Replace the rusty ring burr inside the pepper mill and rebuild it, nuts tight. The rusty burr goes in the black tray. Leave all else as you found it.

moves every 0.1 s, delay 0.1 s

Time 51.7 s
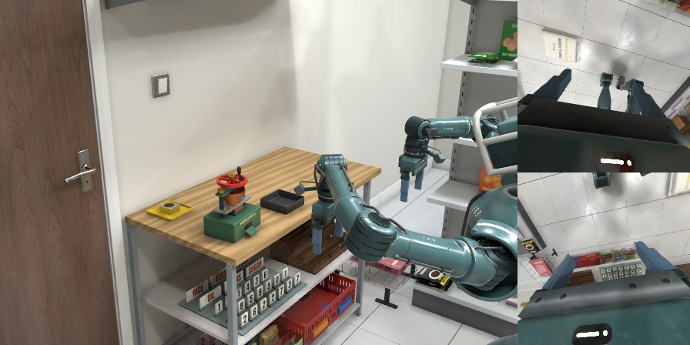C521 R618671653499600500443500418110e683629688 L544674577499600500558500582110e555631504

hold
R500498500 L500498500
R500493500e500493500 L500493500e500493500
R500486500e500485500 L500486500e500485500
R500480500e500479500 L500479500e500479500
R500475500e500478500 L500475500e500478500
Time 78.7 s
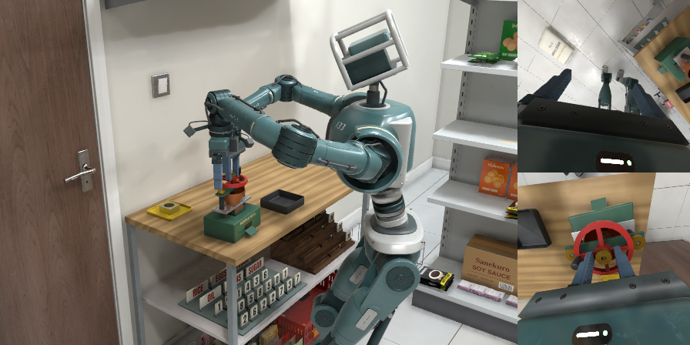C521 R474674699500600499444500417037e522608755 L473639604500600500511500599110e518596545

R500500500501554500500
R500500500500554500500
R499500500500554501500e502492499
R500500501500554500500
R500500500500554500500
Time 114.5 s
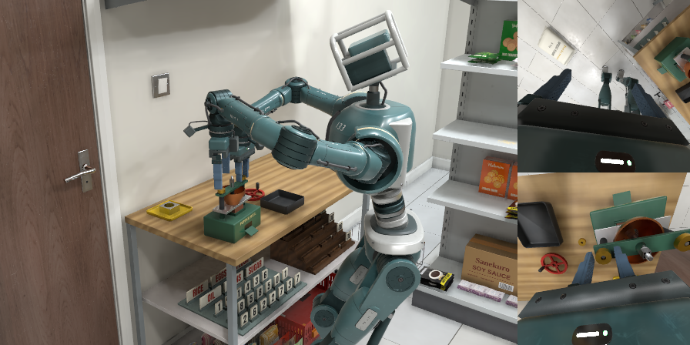C521 R483681713500600500445500416037e532613767 L473639604500600500511500599110e518596545

R500500500500558500500e500497500
R500500500500558500500
R500500500500558500500
R500500500500557500500e500496499
R500500500500557500500
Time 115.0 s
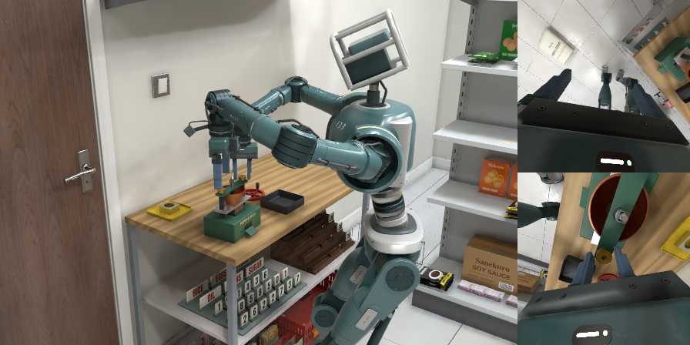C521 R483681713500600499400500507037e532612767 L473639604500600500511500599110e518596545

R500500500500558500500
R500500500500557500500e500496499
R500500500500557500500
R500499500500557500500
R500500500500558500500
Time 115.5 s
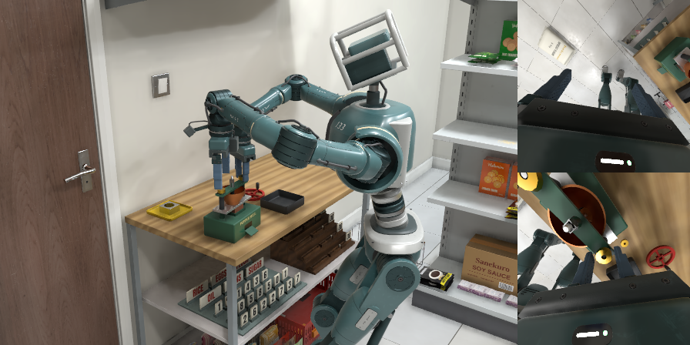C521 R482681713500600499455501589037e532610767 L473639604500600500511500599110e518596545

R500500500501558500500e499495498
R500500500501557500500
R500500500500558500500
R500500500500554500500e500496499
R500500500500534500500
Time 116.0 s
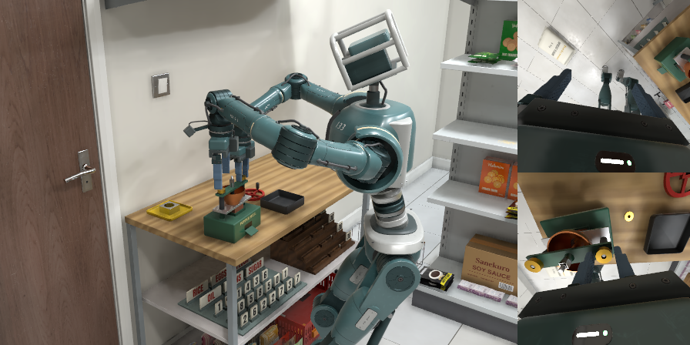C521 R483680713500600500555501584037e532609766 L473639604500600500511500599110e518596545

R500500500500513500500
R500500500
hold
R500500500500500500463
R500500500500498500500
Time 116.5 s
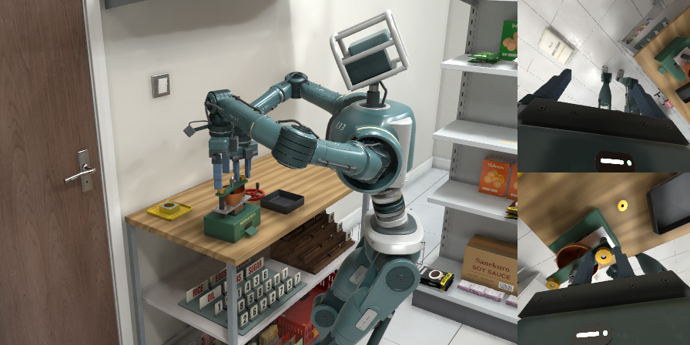C521 R483681713500600499578501563037e532608766 L473639604500600500511500599110e518596545

R500500500500493500500
R500500500500476500500
R500500500500458500500
R500500500500449500500
R500500500500447500500e500500500
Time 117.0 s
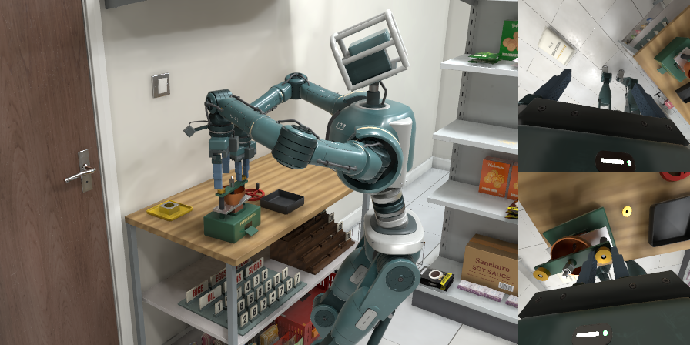C521 R483681713500600499553501585027e532609766 L473639604500600500511500599110e518596545

R500500500500447500500
R500500500500446500500
R500500500500447500500
R500500499500447500500
R500500499500446500500e500500500
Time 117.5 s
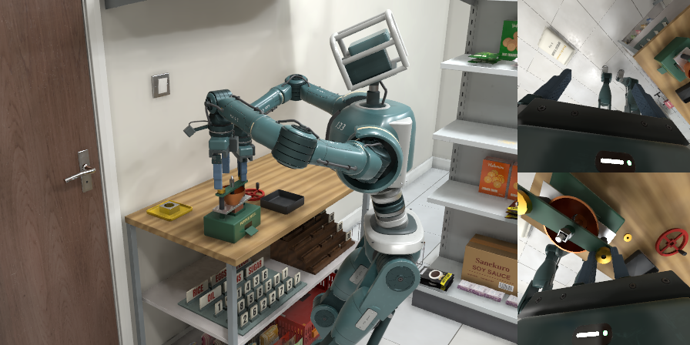C521 R483681713500600500460500592027e532610767 L473639604500600500511500599110e518596545

R500500499500446500500
R500500499500446500500
R500500499500447500500
R500500499500446499500
R500500499500446499500
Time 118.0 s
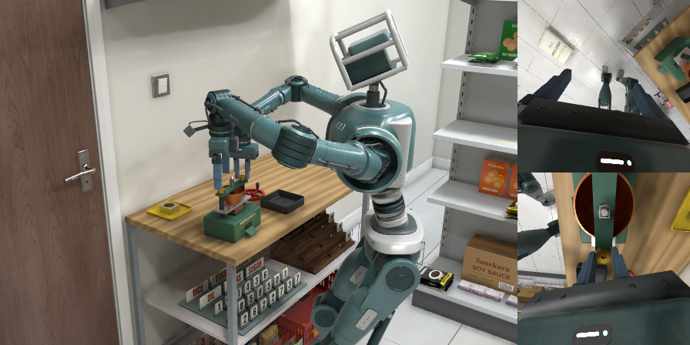C521 R482680713500600500402500519027e532612767 L473639604500600500511500599110e518596545

R500499499499446500500e500500500
R501499499499446500500
R501498499500447500500
R501498499500447500500
R501499499500446499500
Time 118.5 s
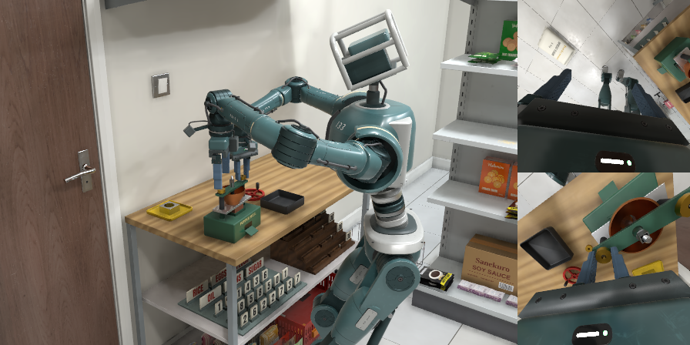C521 R482680713499600500429499430027e533613768 L473639604500600500511500599110e518596545

R501499499500446499500e499500499
R500499499500447499500
R500498499499450500500
R501499500499468500500
R501499500500488500500
